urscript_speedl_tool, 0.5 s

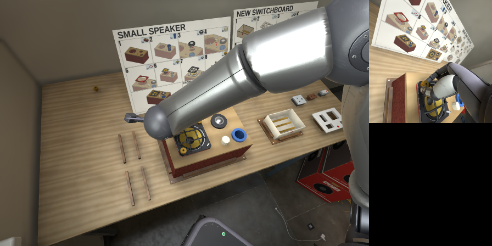R 17 486 281, 0 100 0, 44 0 90, 6, tips 13 26 104, 13 52 105, 6 37 53, -8 36 47. Base. Camera 630, 8 85 52, 100 -9 0

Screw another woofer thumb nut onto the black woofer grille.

speedl(in_tool([0.001, 0.001, 0.001, -0.01, 0.00, -2.02]), a=5)
rq_move(228)
set_thumb([-0.001, -0.007, 0.001])
set_index([0.000, 0.007, 0.001])
set_middle([0.000, 0.000, 0.000])
set_ring([0.000, 0.000, 0.000])
set_base([0.000, 0.000, 0.000])
